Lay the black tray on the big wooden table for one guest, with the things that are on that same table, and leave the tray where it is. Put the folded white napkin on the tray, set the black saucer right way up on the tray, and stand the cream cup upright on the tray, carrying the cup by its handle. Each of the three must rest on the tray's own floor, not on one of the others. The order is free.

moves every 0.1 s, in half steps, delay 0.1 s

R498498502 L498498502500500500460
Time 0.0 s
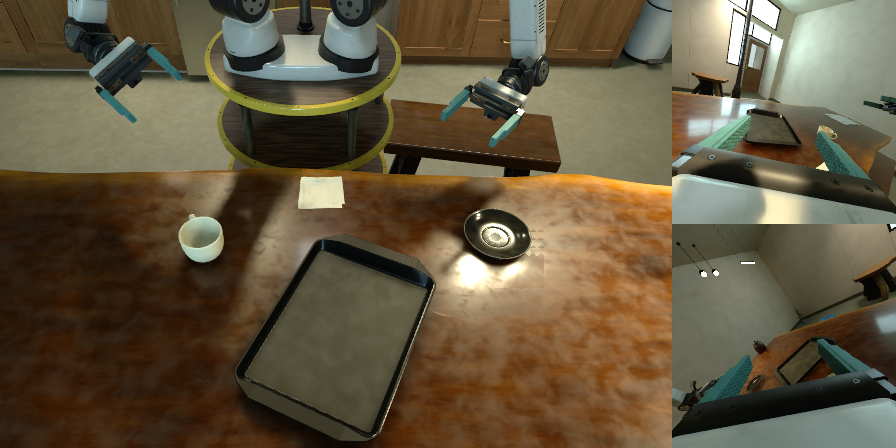C549 R413637456570507428432538437110e394556538 L571661464435507425424494565110e586576540

L488502503502502496460
L472508505503506492460
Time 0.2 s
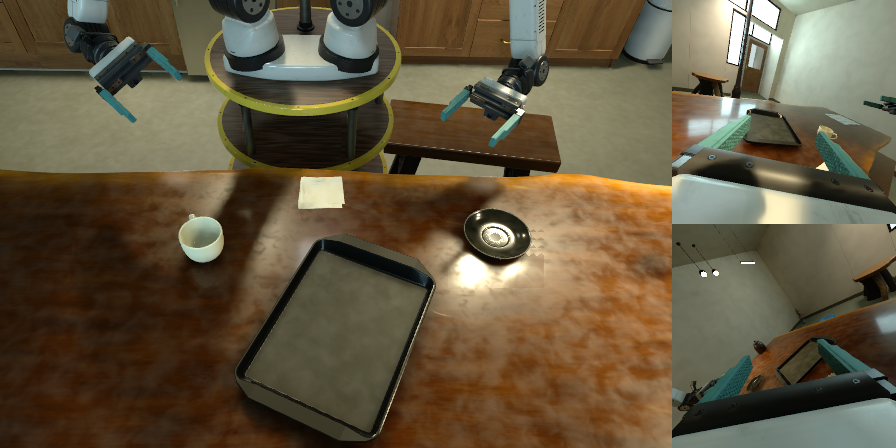C549 R413637456570507428432538437110e394556538 L570661464435507425424494565110e586576540

R500500502 L450518505505510485500
L430526505508516479500
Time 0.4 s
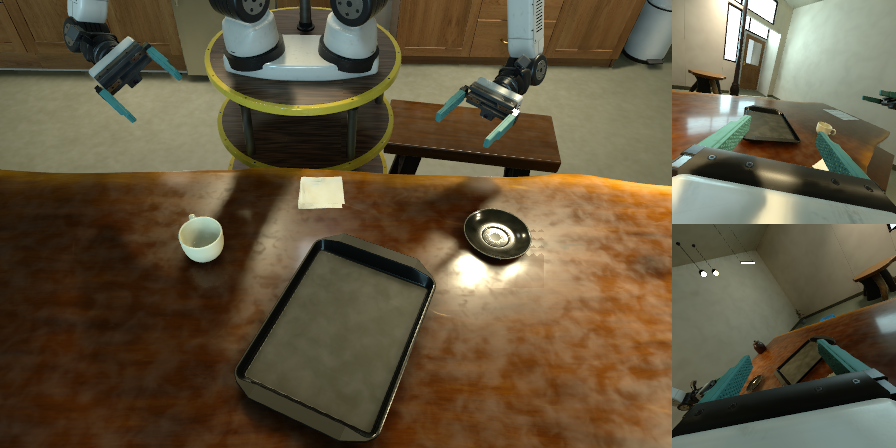C549 R413637456569507428432538437110e394556538 L567662465433511427426496567106e585575540

L416530508512518475460
L410532509513520473500
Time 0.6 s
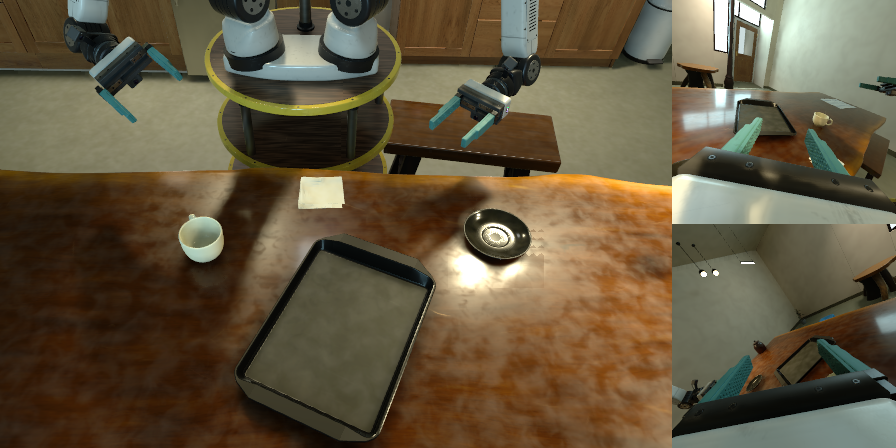C549 R413637456570507428432538438110e394556538 L558665465430519432430500572070e582573538

L410532509513522471500
L412532509511522471500
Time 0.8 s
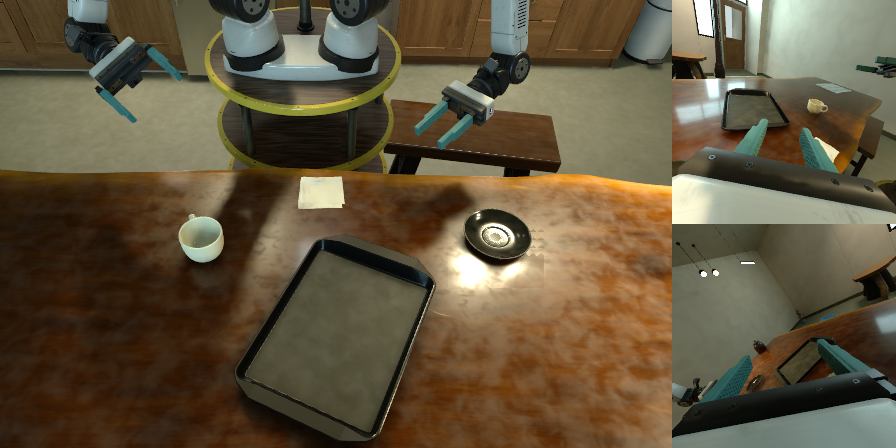C549 R413637456570507428432538438110e394556538 L548669466427530438436503577055e577569536

L413532511511520473500
L415532511513520471500
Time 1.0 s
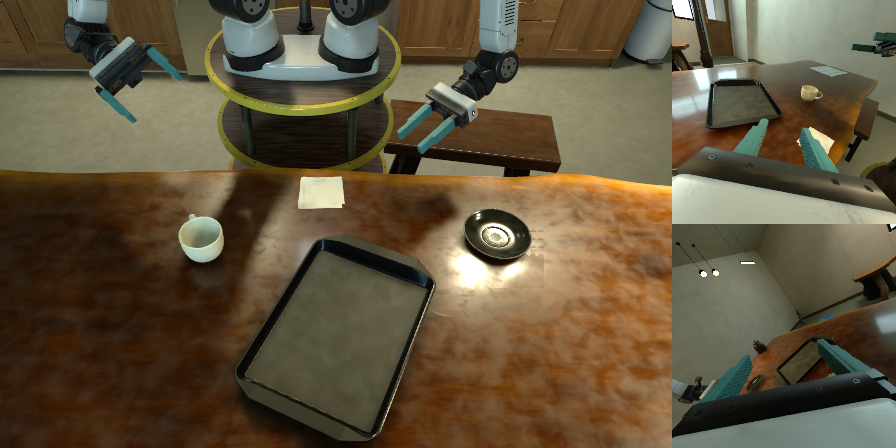C549 R413637456569507428432538438110e394556538 L539673467427540445443507582055e571566535

L417532510513522471500
L417532510513522471500
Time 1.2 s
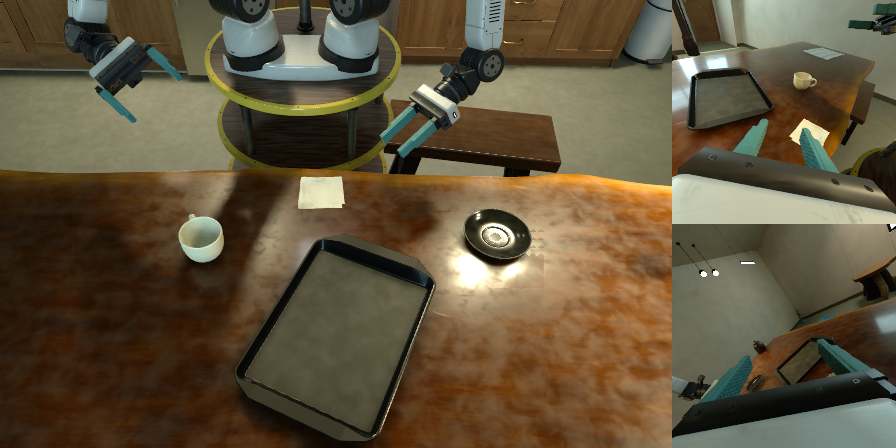C549 R413637456569507428432538438110e394556538 L529677468428551453450509586055e566562533

L416532508513520471500
L417532510513520471500
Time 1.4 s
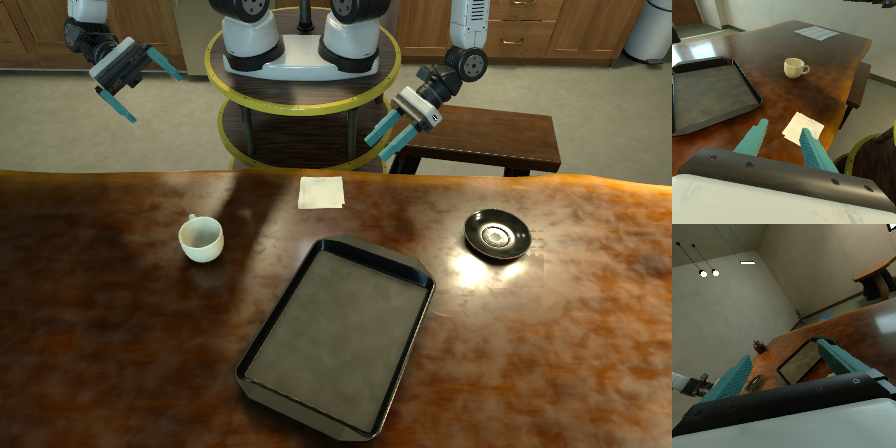C549 R413637456569507428432538438110e394556538 L520680468430561462459509591055e560560531

L417530510511520471500
L417530510511520473500
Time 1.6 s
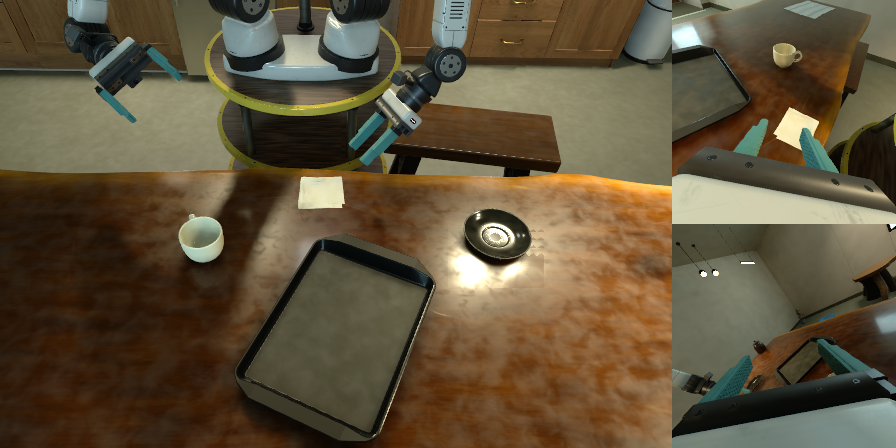C549 R413637456569507428432538438110e394556538 L511684469435570470467509594055e554558529

L421534510511520473500
L423536510513520471500
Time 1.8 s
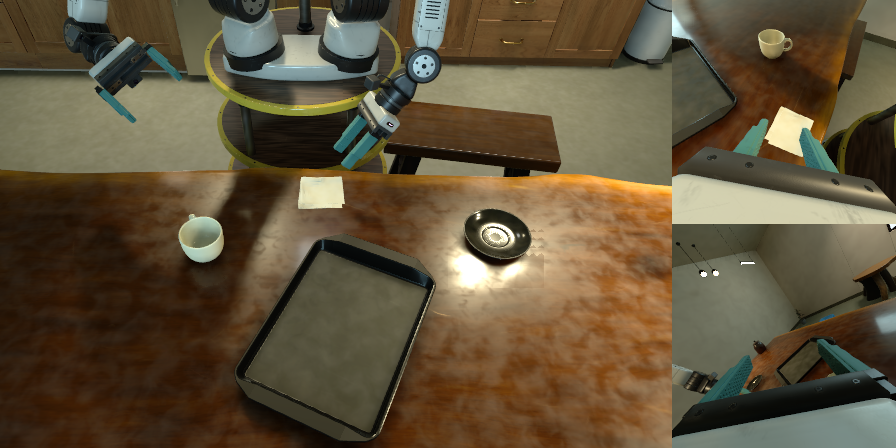C549 R413637456569507428432538438110e394556538 L502688470440577478475508596055e548556526

L435544509513520471500
L451554509511520471500
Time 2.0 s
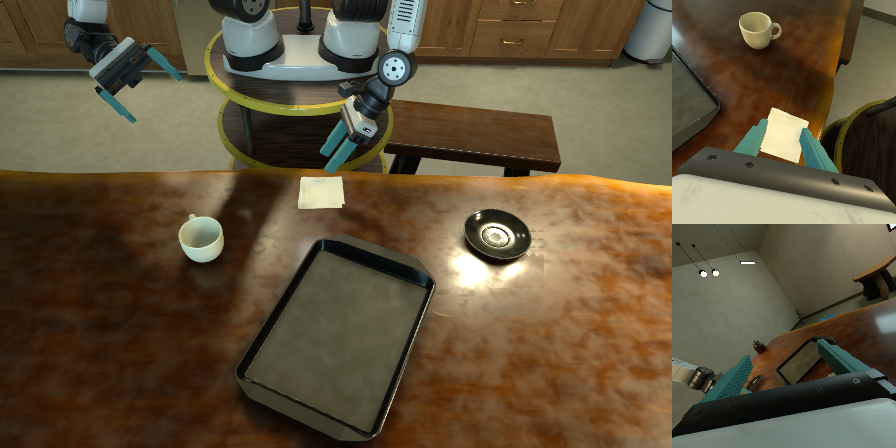C549 R413637456569507428432538438110e394556538 L493692471448584486483506598055e541556522

L473562507510518475500
L491564507508514481500
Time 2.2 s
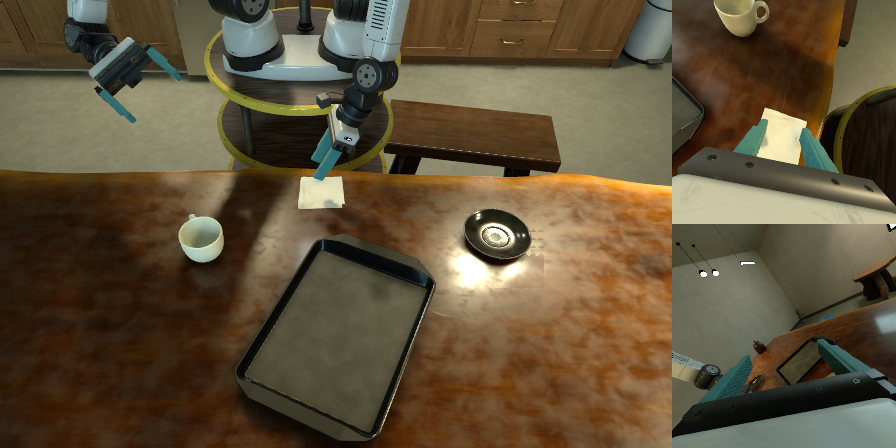C549 R413637456569507428432538438110e394556538 L489698472457590494491503600055e532558516

L502558504505510487500
L504544504
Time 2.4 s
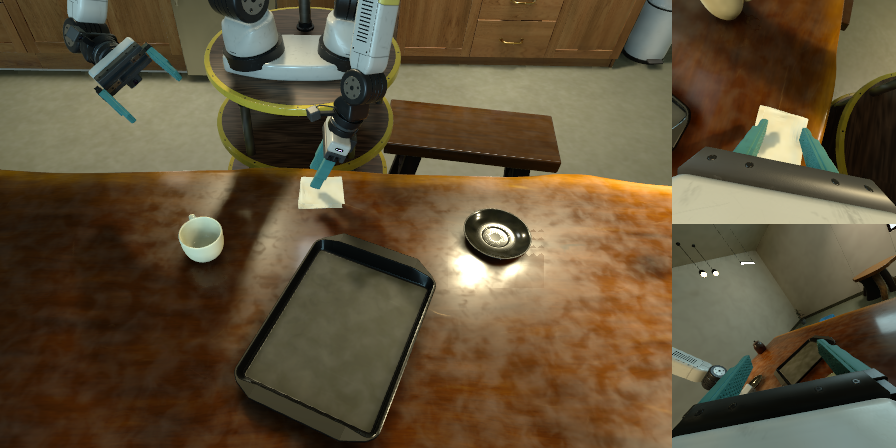C549 R413637456569507428432538438110e394556538 L488706472462593498496500600055e526561510

L504526502
hold
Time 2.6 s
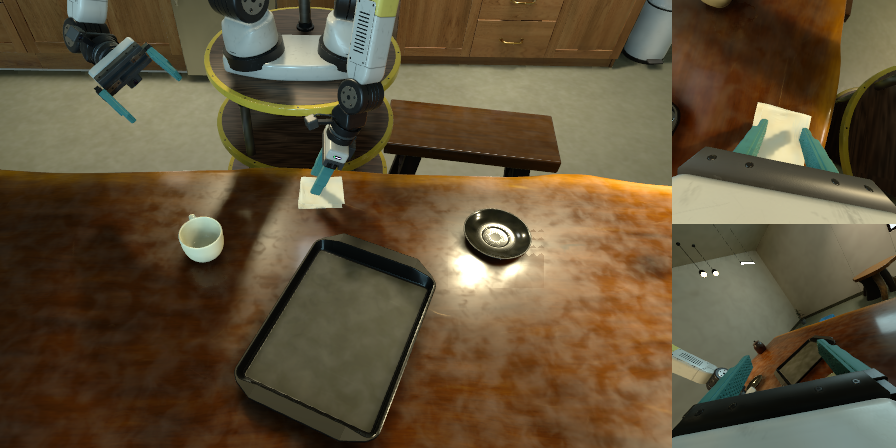C549 R413637456569507428432538438110e394556538 L488710472463593499498500600055e525565506

L500500502
hold
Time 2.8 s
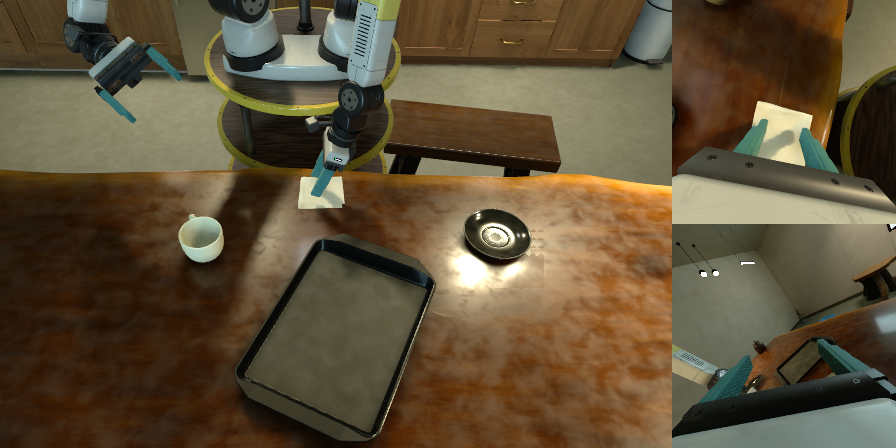C549 R413637456569507428432538438110e394556539 L488711472463593499497500600055e526566505

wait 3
L502498504
hold
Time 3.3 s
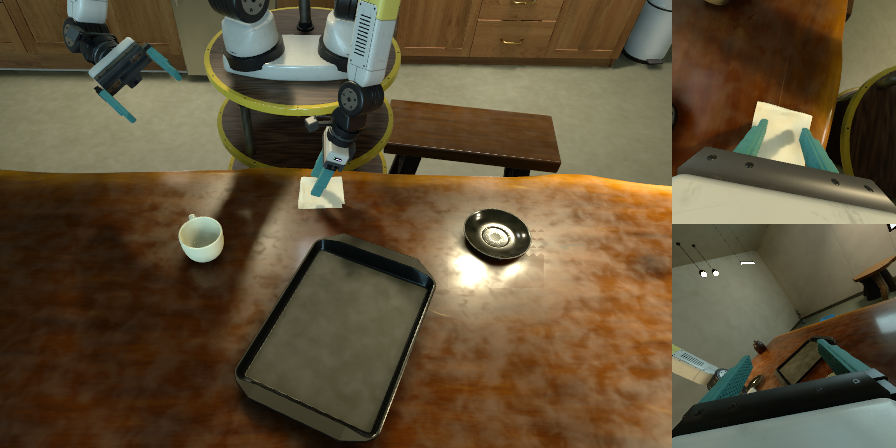C549 R413637456570507428432538437110e394556538 L488711472463593499497500600055e526566505

hold
hold
L502502502
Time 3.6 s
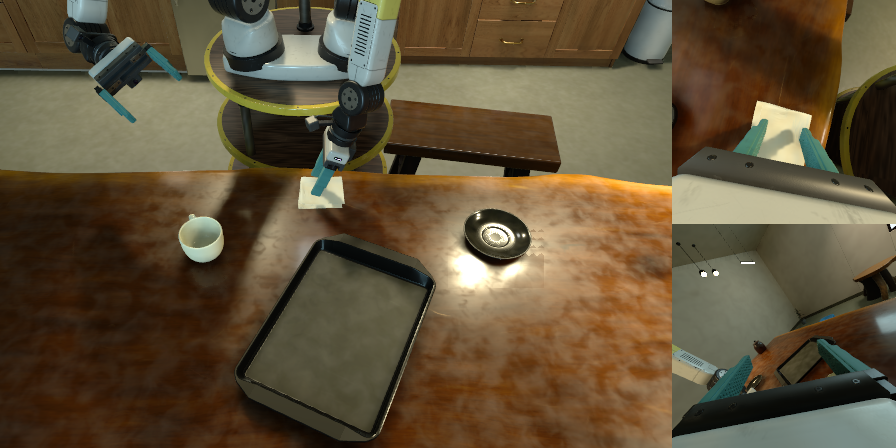C549 R413637456570507428432538437110e394556538 L489710472463593499497500600055e526566505

L502506502
L500510502
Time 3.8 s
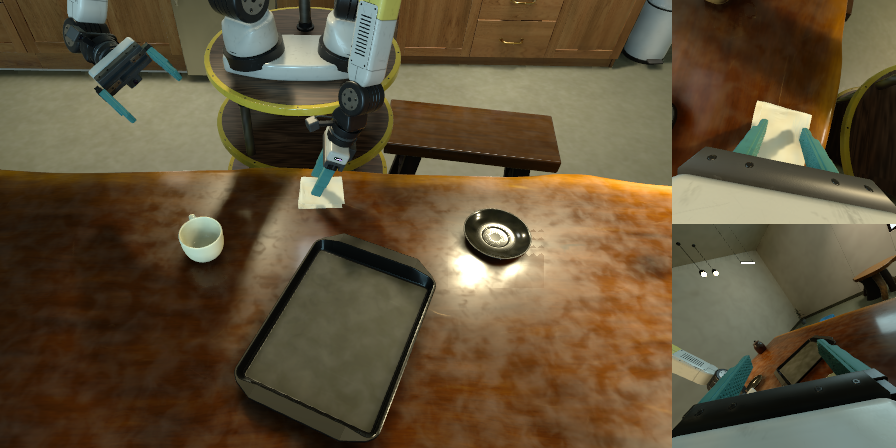C549 R413637456570507428432538437110e394556538 L489711472463593499497500600055e526566505

L500510502
L502510502
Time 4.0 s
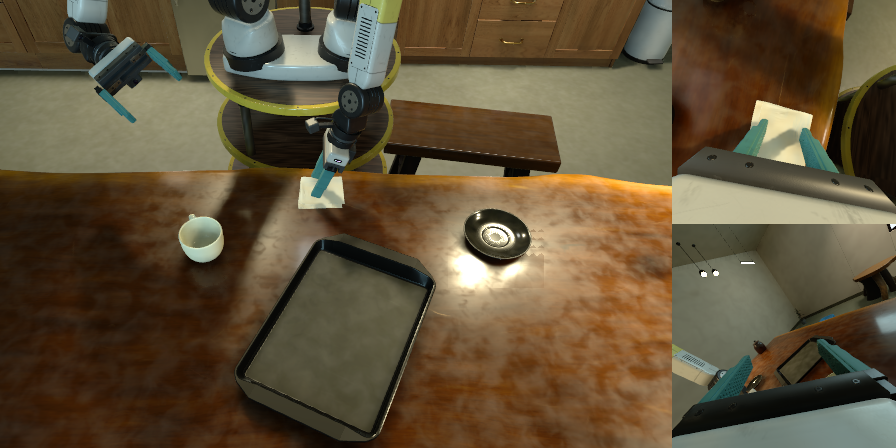C549 R413637456570507428432538437110e394556538 L489712472463593499497500600055e527567504

L502510502
L500510502
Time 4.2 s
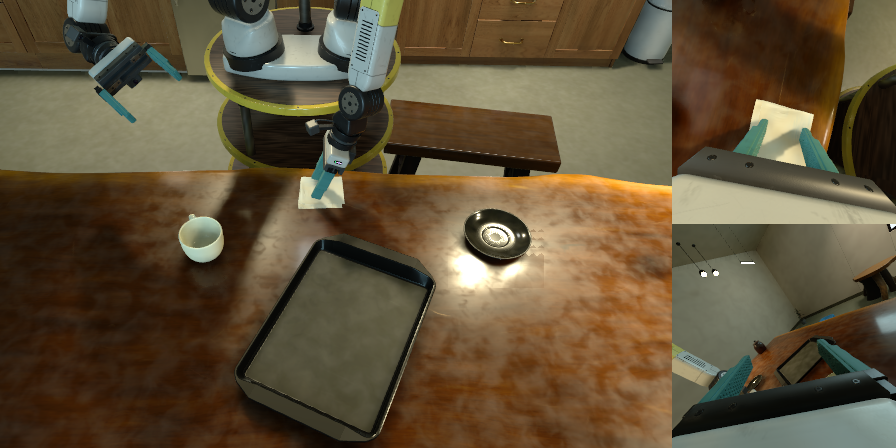C549 R413637456570507428432538437110e394556538 L489713472463593499497500600055e527568503

L500510502
L500510502
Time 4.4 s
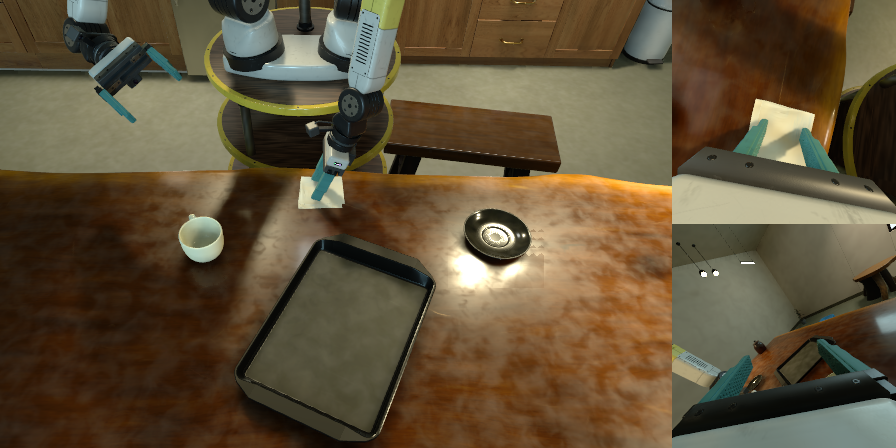C549 R413637456570507428432538437110e394556538 L489715472463593499497500600055e528569502

L502512502
L500500502
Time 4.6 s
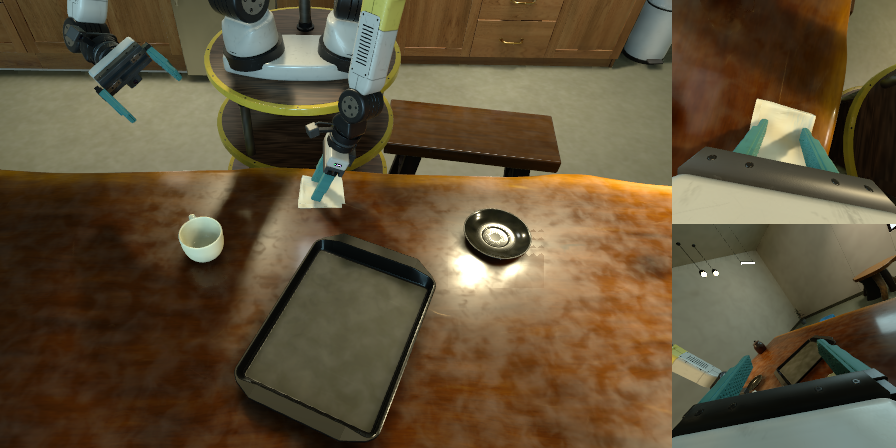C549 R413637456570507428432538437110e394556538 L489715472463593499497500600055e528569502

hold
hold
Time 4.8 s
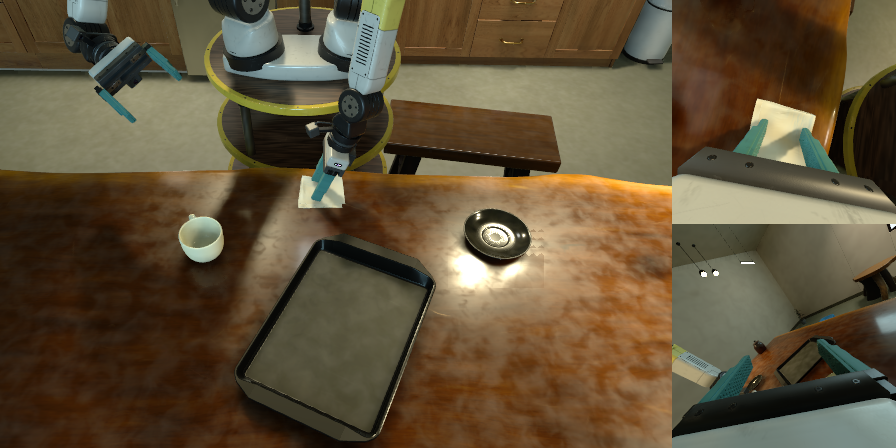C549 R413637456570507428432538437110e394556538 L488715472463593499497500600055e528569502

hold
hold
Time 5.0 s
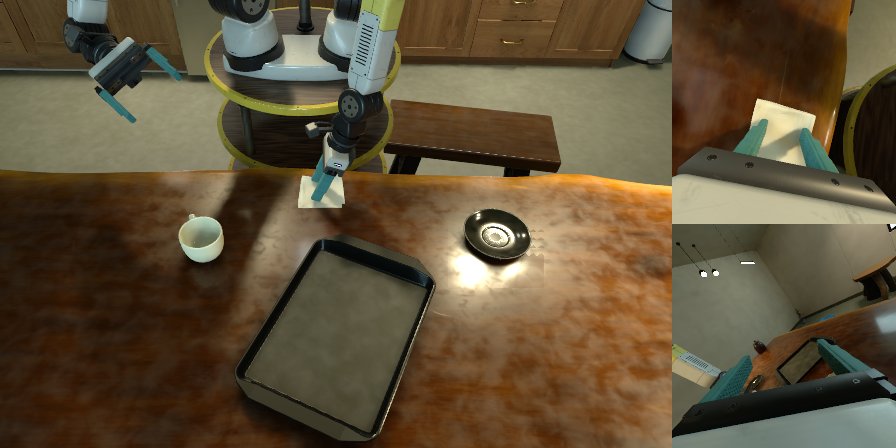C549 R413637456570507428432538437110e394556538 L488715472463593499497500600055e528569502

L502500502
L502500502500500500494
L502502502500500498500
L502504502500500496490
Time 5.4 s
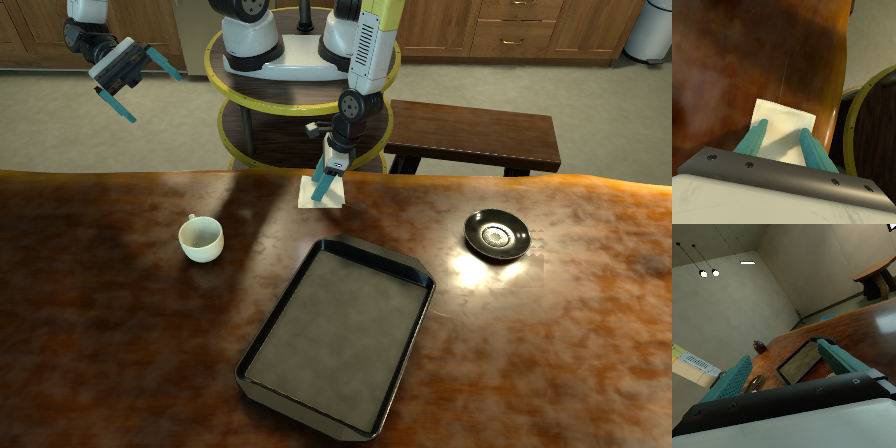C549 R413637456570507428432538437110e394556538 L489715472463593499497500600055e528569502

L502504502500500496490
L500504502500500498490
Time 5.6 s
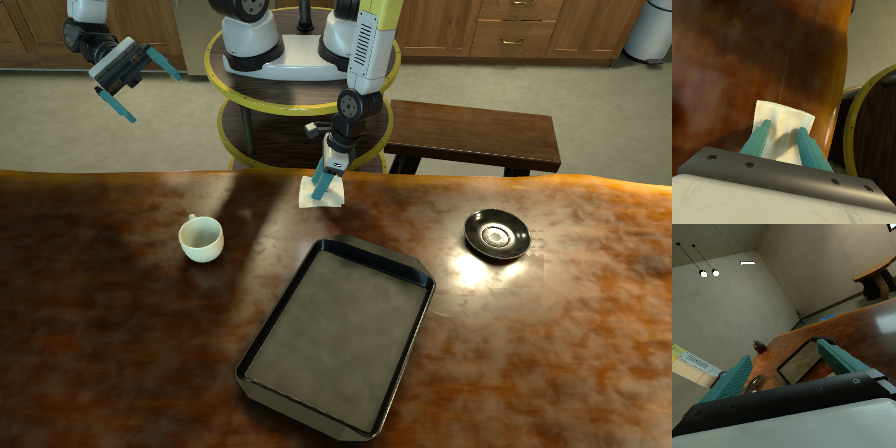C549 R413637456570507428432538437110e394556538 L489715472464593499497500600046e527569502

L500504502500500498490
L502504502500500498490
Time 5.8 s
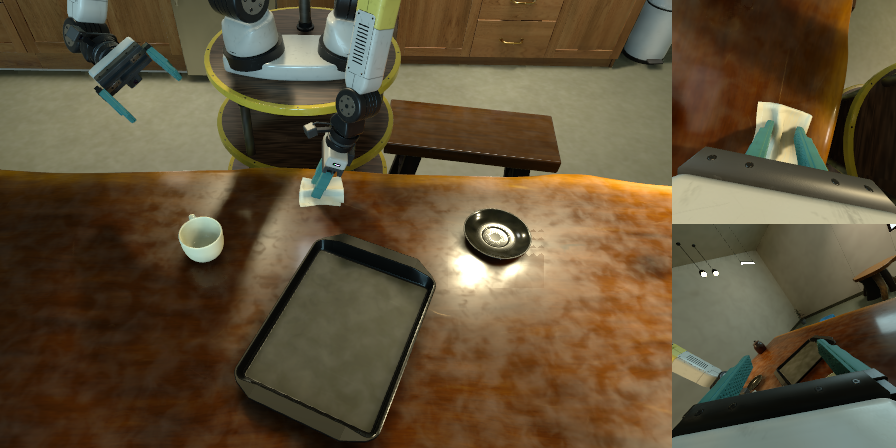C549 R413637456570507428432538437110e394556538 L489715472465594499497500600036e526569502

L502504502500500498500
L500504502500500498490
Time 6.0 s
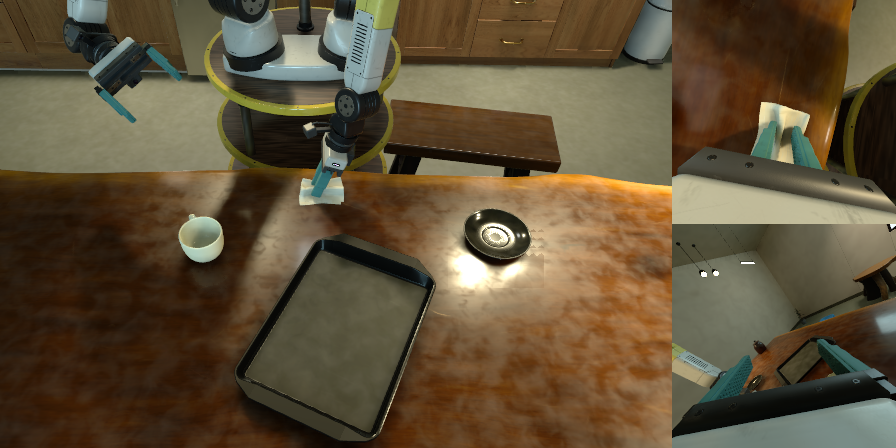C549 R413637456570507428432538437110e394556538 L489715472466594499497500600026e525569502

L500504502500500496490
L502504502500500496493
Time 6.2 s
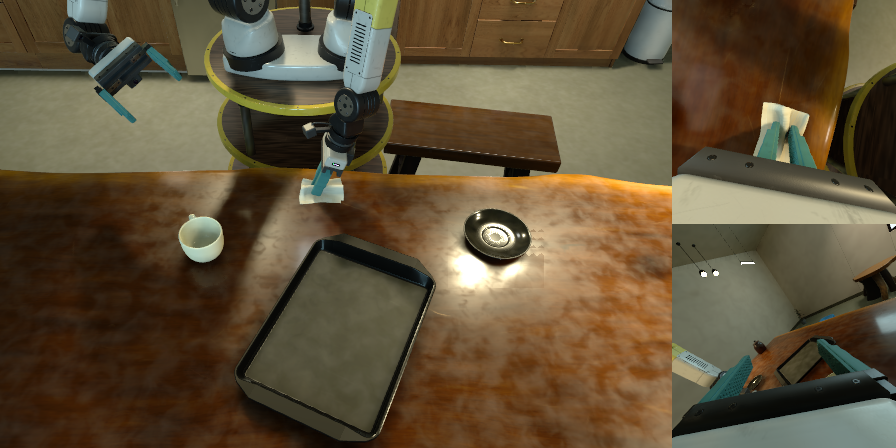C549 R413637456570507428432538437110e394556538 L489715472467594499497500600017e524568502

hold
L500504502500500498492
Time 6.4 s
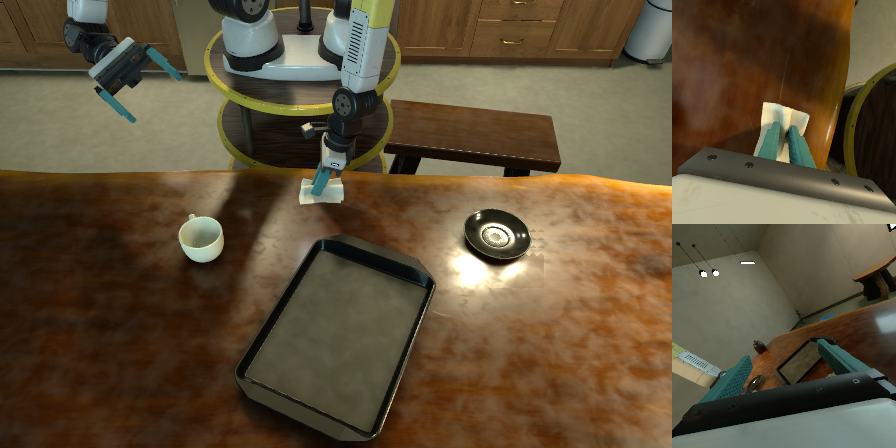C549 R413637456570507428432538437110e394556538 L489715472468595499497500600017e522568502

hold
L500504504500500498495
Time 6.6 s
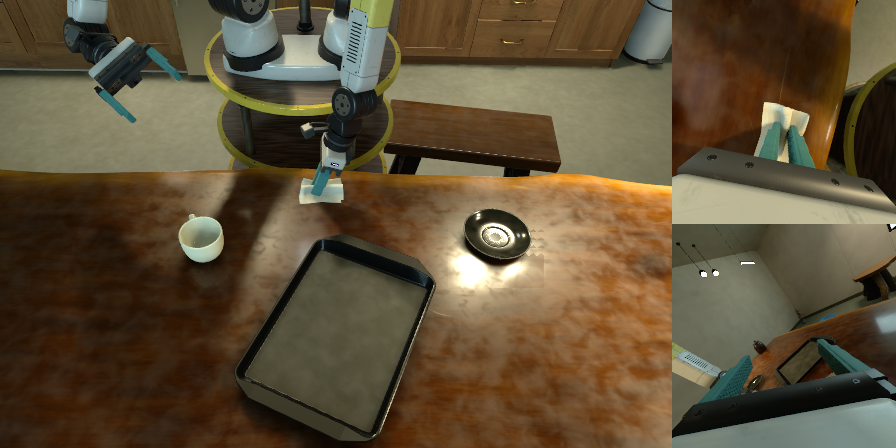C549 R413637456570507428432538437110e394556538 L489715472469595499497500600008e522568502

L500504504500500498500
L500504504500500498500
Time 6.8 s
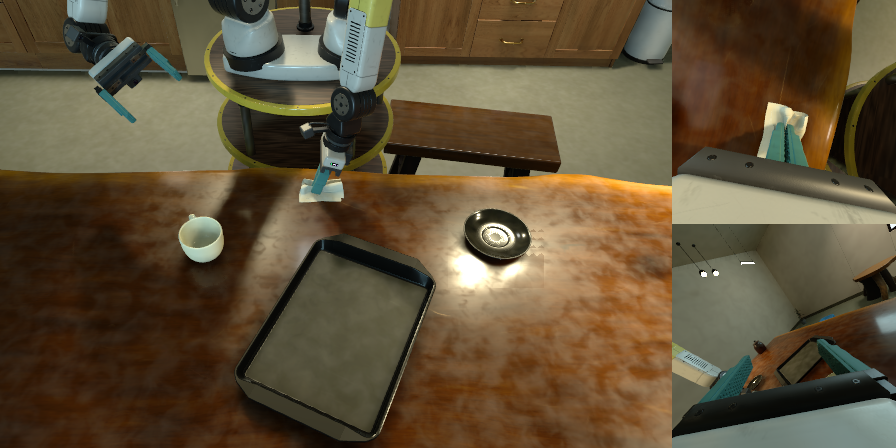C549 R413637456570507428432538437110e394556538 L489715472469595499497500600003e521568502

L500504504502500498500
L500498504502500498500
